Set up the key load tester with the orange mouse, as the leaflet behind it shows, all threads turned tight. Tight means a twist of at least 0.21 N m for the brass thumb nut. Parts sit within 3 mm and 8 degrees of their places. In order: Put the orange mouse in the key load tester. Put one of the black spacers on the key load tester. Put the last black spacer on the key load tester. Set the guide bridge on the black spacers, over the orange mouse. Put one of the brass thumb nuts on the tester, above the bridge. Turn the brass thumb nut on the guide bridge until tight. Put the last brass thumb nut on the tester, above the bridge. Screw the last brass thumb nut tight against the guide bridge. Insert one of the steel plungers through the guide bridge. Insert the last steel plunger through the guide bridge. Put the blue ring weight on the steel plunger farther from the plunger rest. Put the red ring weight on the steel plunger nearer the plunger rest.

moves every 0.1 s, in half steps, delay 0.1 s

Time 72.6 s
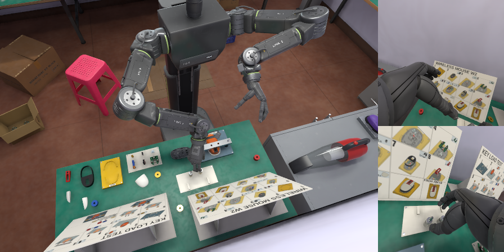C560 R515729332521597492462500408045t513510605i520567606m505568606r492534556l483533550e448650360 L556664358458566438419505559081t513510603i518411604m503411605r489410602l476412586e620626437

R499498503
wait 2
Rt500498500i499503500m500496498
Rt500492501i497510501m499482490
Rt500484500i495517500m499471474
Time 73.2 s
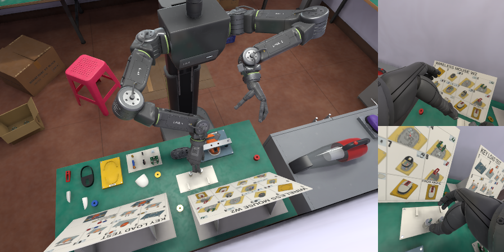C560 R514729332521597492462500408047t513506605i518574606m504556600r492534556l483533550e448650360 L556664358458566438419505559081t513510603i518411604m503411605r489410602l476412586e620626437

Rt500482498i495517498m500475466
Ri495511497m501486471
Rt500493498i498505498m501497482
Rm501499492
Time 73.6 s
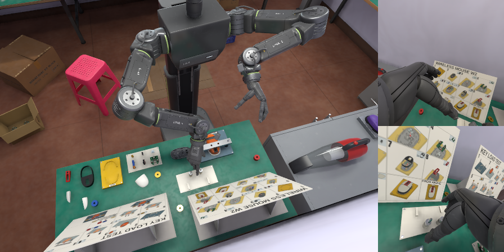C560 R514729332521597492462500408058t512490603i513586605m505537565r492534556l483533550e448650360 L556664358458566438419505559081t513510603i518411604m503411605r489410602l476412586e620626437

Rm500500496
Ri499502499
R498500501500502500500t500506501i499498500
R489504487497512497500t500512502i499492501
R475512468496526493500t500516501i500488500
